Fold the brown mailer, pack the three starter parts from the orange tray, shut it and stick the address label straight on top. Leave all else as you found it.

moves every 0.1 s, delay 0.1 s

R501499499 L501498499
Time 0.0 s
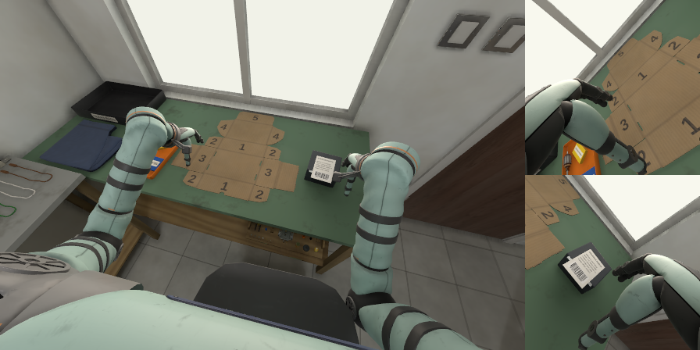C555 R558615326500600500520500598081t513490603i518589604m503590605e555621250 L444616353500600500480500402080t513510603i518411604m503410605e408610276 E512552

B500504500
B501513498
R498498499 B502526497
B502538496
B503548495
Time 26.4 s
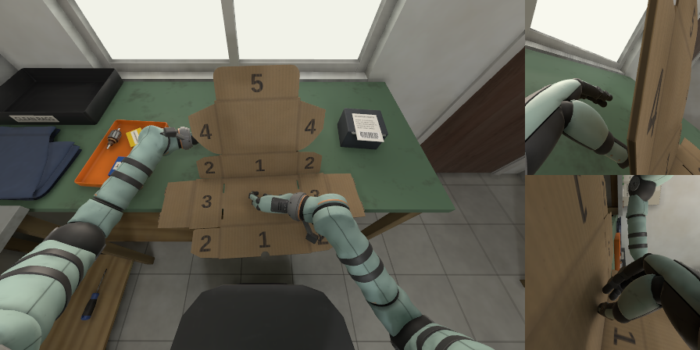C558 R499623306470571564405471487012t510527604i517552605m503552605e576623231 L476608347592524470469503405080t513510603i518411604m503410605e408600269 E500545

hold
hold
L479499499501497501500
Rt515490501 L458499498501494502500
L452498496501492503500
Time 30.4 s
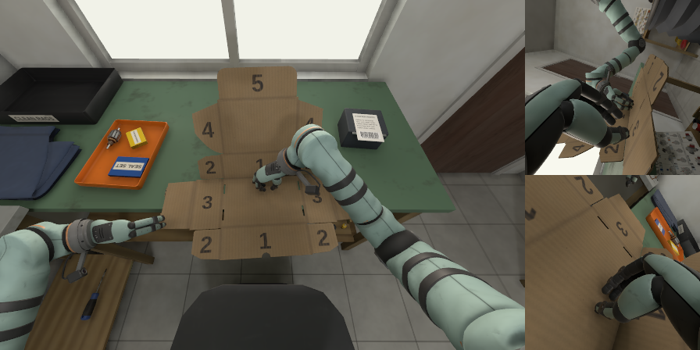C559 R504623314504600507400504500013t513526605i518551605m503552605e574609269 L438613282552571548418556506013t512473605i517448606m503447605e398605194 E500545

Ri500507502 L515509476514505507500
L523512474514503504500
L531516472514501501500
Ri501508502 L536520470515500500500
L539520470515499500500e555491463
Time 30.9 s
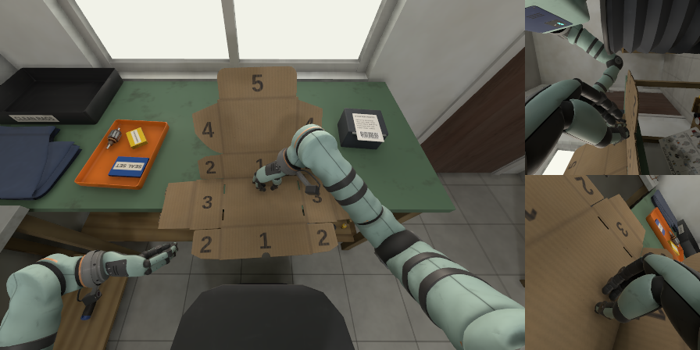C558 R504622314504600507400504500013t513526605i517551605m503552605e574609270 L450621268549559565413541528013t512473605i517448606m503447605e422606175 E500545

L540520472514499500500e540483468
L540519483510500500500e521487481
L539517496505500500500e506496495
L536515506e497505506
Ri501508501 L531512512e492511514
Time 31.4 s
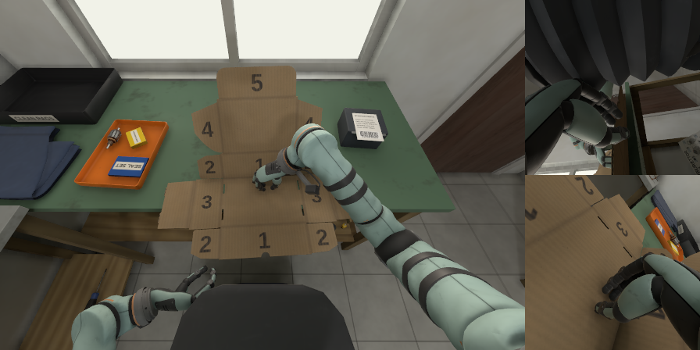C559 R504622314504600507400504500013t513526605i518552605m503552605e573609270 L472631260547545576413535533013t512473605i517448606m503447605e434602167 E500545

L520506519e485515520
L509501522e481515523
Ri500507502 L503499514e487510516
hold
L500499500
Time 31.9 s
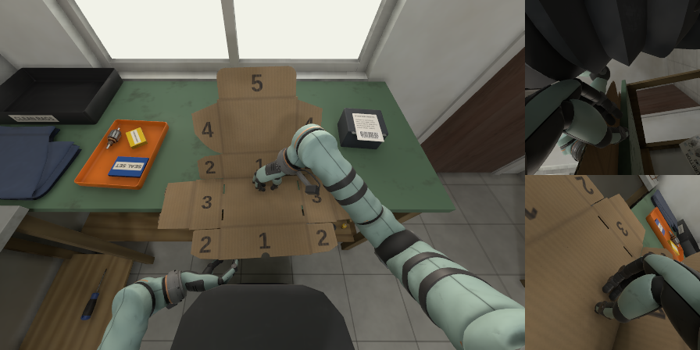C559 R504622314504600507400504500013t513526605i518552605m503552605e574609269 L479633268548545575413535534013t512473605i517448606m503447605e428608174 E500545

hold
L500497500
L501488498499502499500
L501478496498503498500
L500473500497504497500
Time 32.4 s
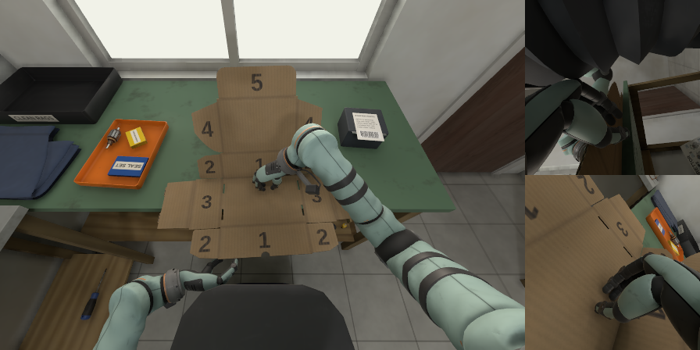C559 R504622313504600507400504500013t513526605i518552605m503552605e574609270 L480629267550546573414537535013t512473605i517448606m503448605e425607175 E500545

L500471506496505496500
L499473512494505495500
L499475516492503496500e481510529
L499478519488500498500e483510532
L499481521485498500500e481509537
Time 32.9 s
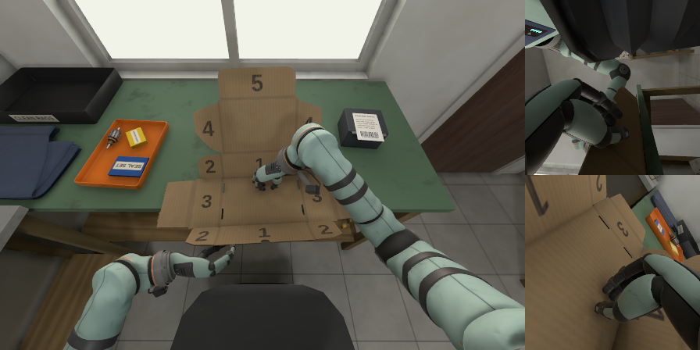C559 R504622314504600507400504500013t513526605i517552605m503552605e574609270 L479616274557553563419547534013t512473605i517448606m504448605e413612189 E500545

L499485522484498501500e480507541
L499489522483497502500e482505542
R501505499 L500492520484496504500e485503540
Ri501507502 L500495518485496505500e487501538
L500498517485496506500e488499538
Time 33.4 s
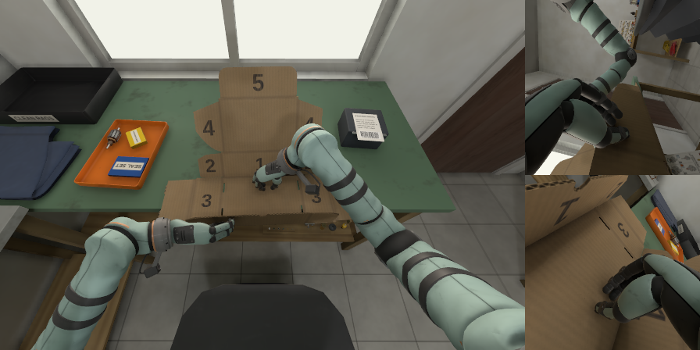C559 R504622314504600507400504500014t513526605i517553605m503552605e574609270 L479611284550573546415550515012t513473605i517448606m504448605e403614211 E500545

Ri502507502 L500500517484496507500e489497539
L500502517484496507500m500499501
L500505516485497507500
Ri502506502 L499508516487498506500
L499510515490498505500t498502500
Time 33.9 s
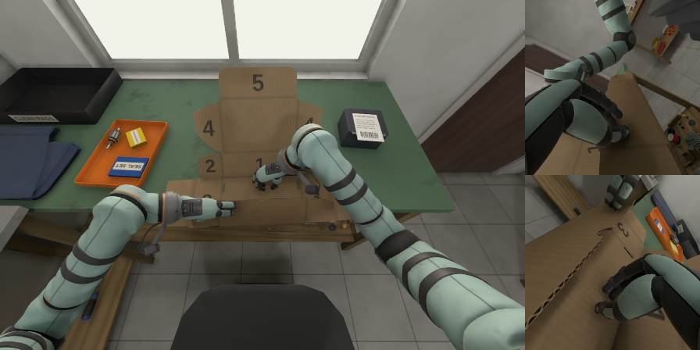C559 R504622314504600507400504500014t513526605i518553606m503552605e574609269 L478613293539589526409541496011t515471604i517448606m503447606e398611231 E500545

L499508509495499503500t497504500
Lm500501500
Ri501506501 Lt495506501
L500503501t494506501
L500498495504500498500t494506501
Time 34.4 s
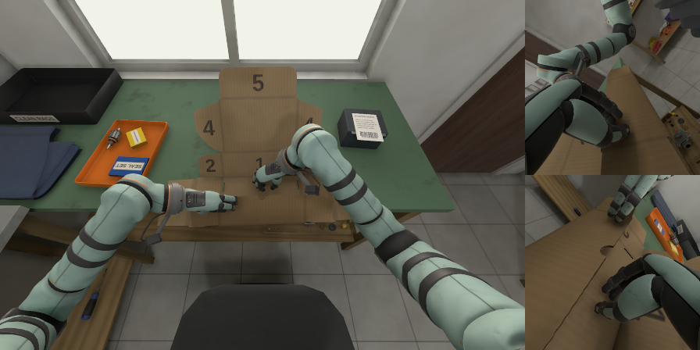C558 R504622314504600507400504500014t513526605i518553606m503552605e573609270 L478614295537590522408539494011t516471604i517448606m504447606e397610235 E500545

L500493487510501496500t493507501m499502500
L501493482514503494500e508509465
Ri500505501 L501495482515503493500e511509460
L501498482516503493500t497504501m501500500e512507459
L500500482516504493500m501499500e512504459
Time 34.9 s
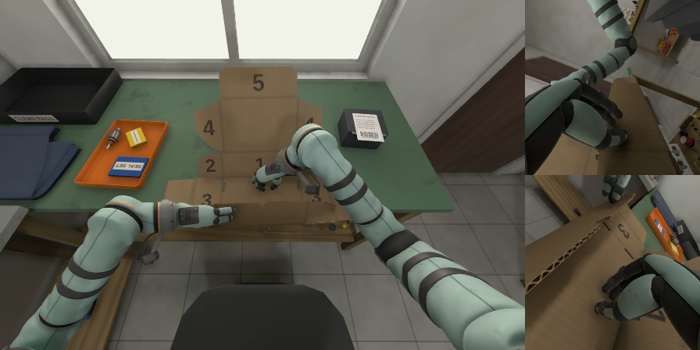C559 R504622314504600507400504500014t513526605i518553606m503552605e574609270 L478611288546580539412547506014t510475604i517448606m503449606e400613221 E500545

L501502482516504494500t499502501
Ri500505501 L501504481516504495500t500501501
L502507479517504496500t501500500
Ri500504501 L502509479516503498500t503498500
L501505486510501499500t503497499
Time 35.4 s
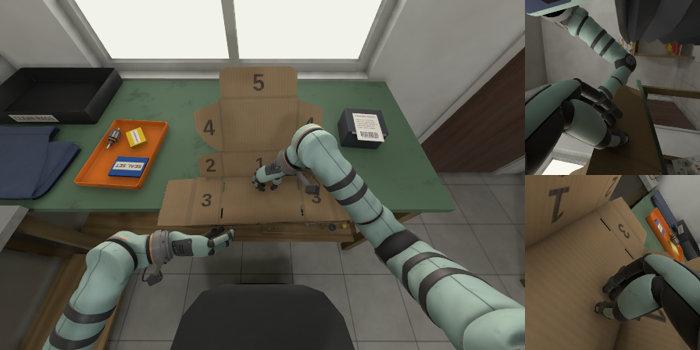C559 R504622313504600507400504500014t513526605i518553605m503552605e574609270 L479613277556559558418550528017t510477605i517448606m504448606e408613198 E500545

Lt503497500
Lt501498500
Lt501499500
L498500499
Ri500503501 L484501493495502502500
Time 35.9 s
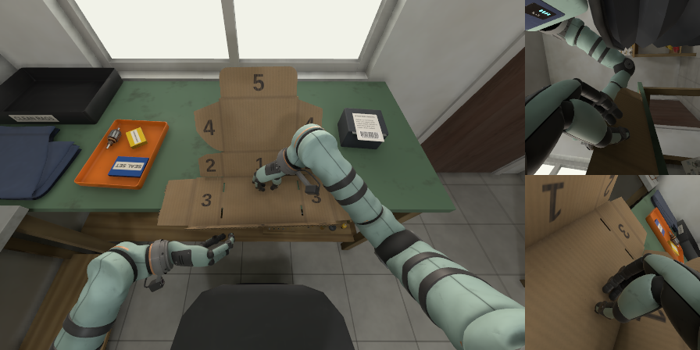C559 R504622314504600507400504500014t513526605i518553605m503552605e574609270 L479614275557555561419549531013t513474605i517448606m504448606e410611192 E500545

L469503488491503503500e472481495
L462505490490502503500e472478493
L460507494490501503500e473478496
L460508499490500503500
L463507502491499502500
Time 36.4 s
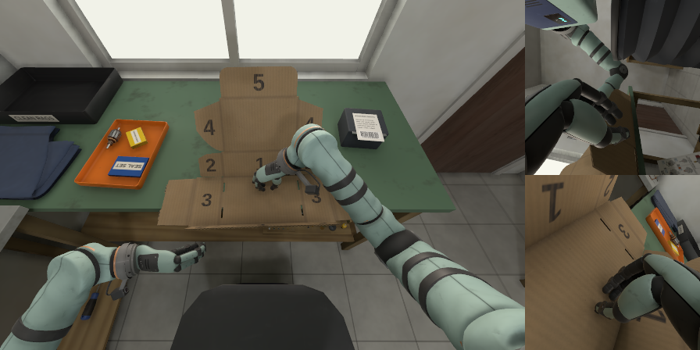C559 R504622313504600507400504500013t513526605i517552605m503552605e574609270 L459618270555568548417550525013t513474605i517448606m504448606e395600189 E500545

L479504505491498502500
Ri501503501 L498502507491498502500
L511499509491499502500
L517497509492499502500
L513497505495499502500
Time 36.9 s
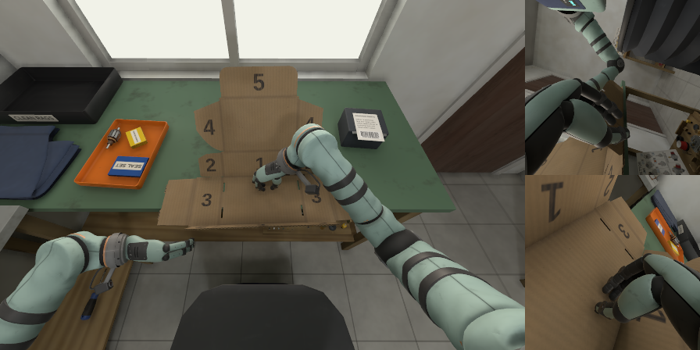C559 R504622313504600507400504500013t513526605i518552605m503552605e574609270 L457619274552577537415550514013t513474605i517448606m504448606e388598197 E500545

hold
L501499500500500500500
hold
L500499501
L496499509
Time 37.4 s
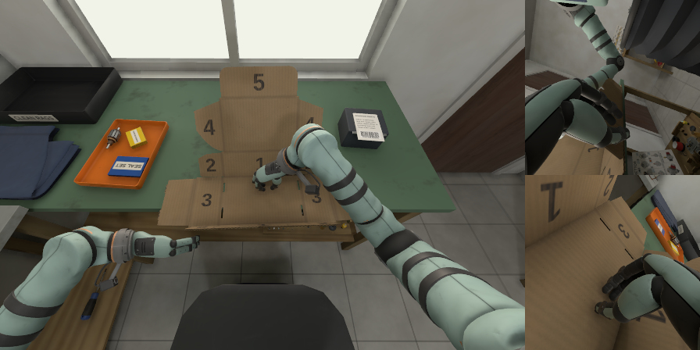C559 R504622313504600507400504500013t513526605i518552605m503552605e574609270 L458619275551578536414550513013t513474605i517448606m504448606e388598198 E500545

Ri500504501 L492500517
L494500521498500500500
L497499523495500500500
L501497524491500500500
L505496524488500500500
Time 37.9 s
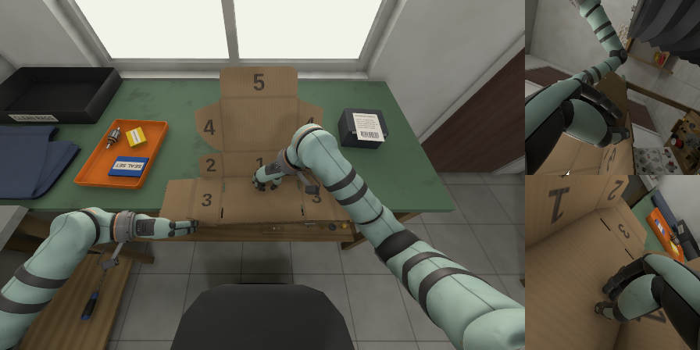C559 R504622313504600507400504500013t513526605i518552605m503552605e574609270 L455619285552580531415551511014t513474605i517448606m504447606e386598208 E500545

L510495522488499501500
L514495520488499502500m499501499
Ri500504501 L517495516488499502500
L520495513488499503500
L523495508490500504500
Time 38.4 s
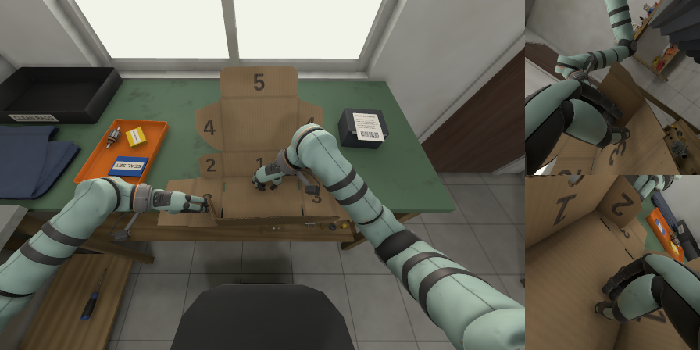C559 R504622313504600507400504500013t513526605i518552605m503552605e574609269 L463618296549587510413549497013t513474605i517448606m503449605e383596232 E500545

L524494504493500504500
L525495499496500504500
L524496494499500504500m500499501
L522498490500500503500
L521500487
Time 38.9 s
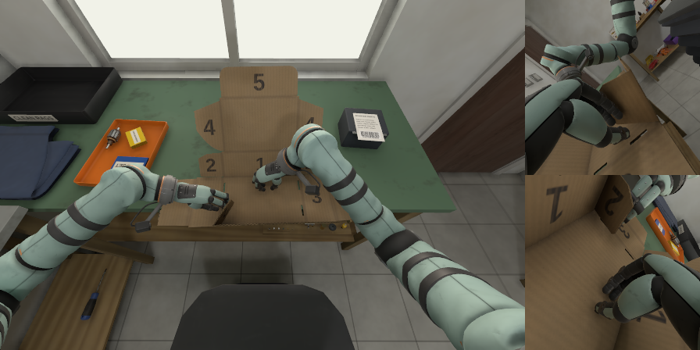C559 R504622313504600507400504500013t513526605i518552605m503552605e574609269 L475616294542591503410542493013t513474605i517449605m503448605e385596243 E500545

L518501484
L515502483e507510493
Ri500505502 L509502489i501498500
hold
hold
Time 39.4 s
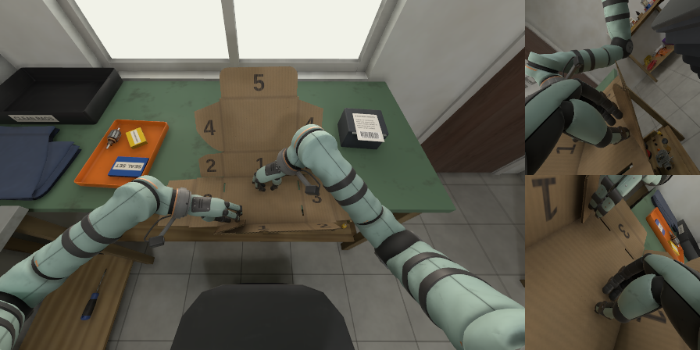C559 R504622313504600507400504500013t513526605i517552605m503552605e574609269 L481618289542591503410543493013t513474605i518448605m503448606e388600241 E500545

hold
hold
L499498502
L490497510
L480495519
L473496518500500498500i499500500
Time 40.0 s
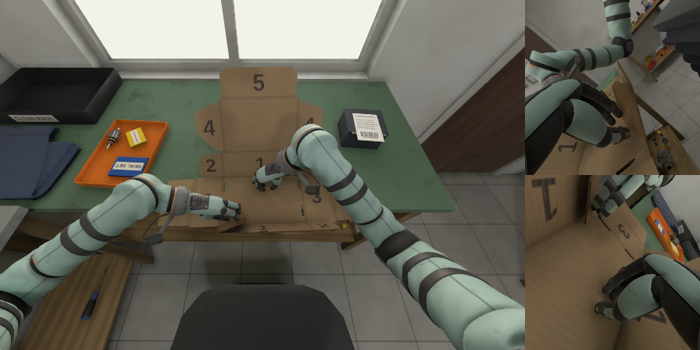C559 R504622313504600507400504500013t513526605i517552605m503552605e574609269 L479617291542591503410542493014t513474605i518447605m503448606e387598242 E500545

Ri501506502 L469500512501500496500
L468503504505500495500i500501500
L471503498509500495500i500501500
Ri501507501 L483502496507500497500
hold
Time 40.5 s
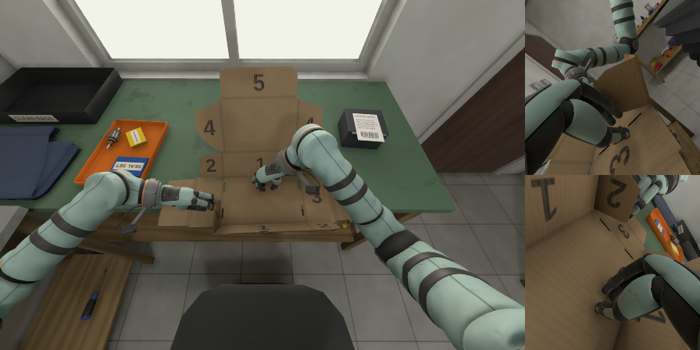C559 R504622313504600507400504500013t513526605i518551606m503552605e574609269 L462618296550586511413550498013t513474605i518448605m503448606e382595231 E500545

L501499500
hold
hold
hold
hold
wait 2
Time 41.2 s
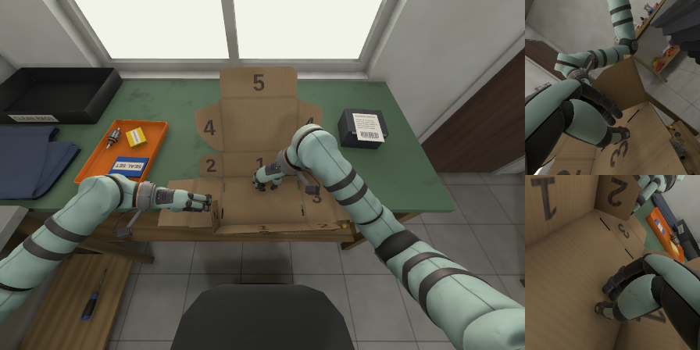C559 R504622313504600507400504500013t513526605i518552605m503552605e574609269 L462618295550586511413550498013t513474605i518448605m503448606e382595231 E500545

L489496512495495499500
Ri500507502 L476494524490491498500
L472494528488490497500
L474495529488490498500
L481496531487490499500
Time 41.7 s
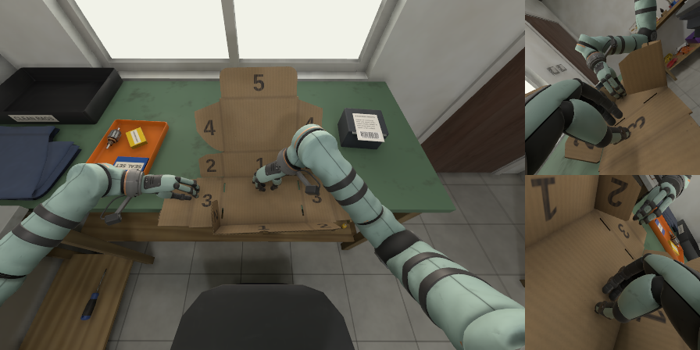C559 R504622313504600507400504500013t513526605i518552605m503552605e574609269 L450616307552585504417551477013t513474605i518448605m503448606e380591236 E500545

L487498532486491499500
L491499531485491500500
L493499530485492500500
L496500526485495500500
L500501522484497500500
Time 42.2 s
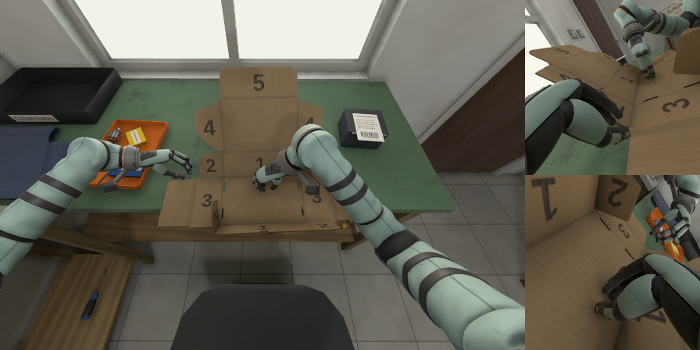C559 R504622313504600507400504500013t513526605i518552605m503552605e574609269 L445616323554583486423542452013t513474605i518448605m503448606e382587251 E500545

L503501520483499500500
L504501518483500500500
L503501517483500500500
L504501517483499500500
Ri501508502 L505502516483499500500
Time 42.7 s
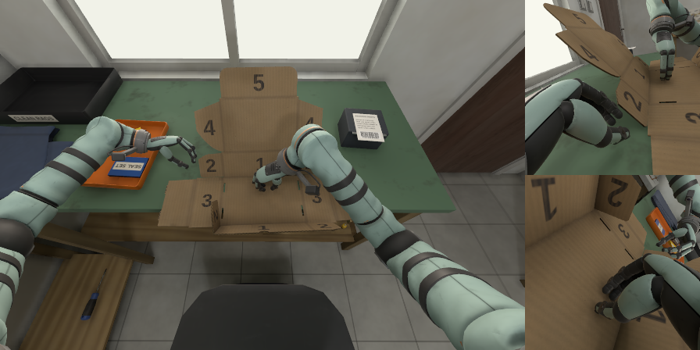C559 R504622313504600507400504500013t513526605i518552605m503552605e574609269 L446617333555573460424525440013t513474605i518448605m503448606e390583267 E500545

L507503513484500500500e525503524
L512504507490500500500e522509515
L517505501496500500500e516512505
L519506497
L519507493
